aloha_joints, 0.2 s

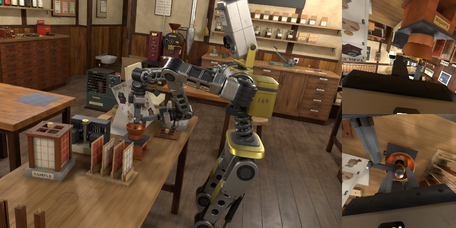R joints 84 -11 -81 51 -101 94 41, 492 96 184, 0 0 -100, -35 94 0, 36. L joints 101 -10 -139 111 -146 101 152, 462 36 163, 95 19 -26, -20 98 0, 0. Torso joints 450. Base. Camera 234 1341 663, 7 -94 -33, -99 -12 11
[1.770, -0.178, -2.433, 1.944, -2.547, 1.771, 2.660, 0.00, 1.467, -0.190, -1.421, 0.896, -1.759, 1.640, 0.719, 0.33, 0.450, 0.000, 0.000, 0.000]

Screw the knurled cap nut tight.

[1.770, -0.178, -2.433, 1.944, -2.547, 1.771, 2.660, 0.00, 1.479, -0.187, -1.446, 0.899, -1.733, 1.626, 0.199, 0.33, 0.450, 0.000, 0.000, 0.000]
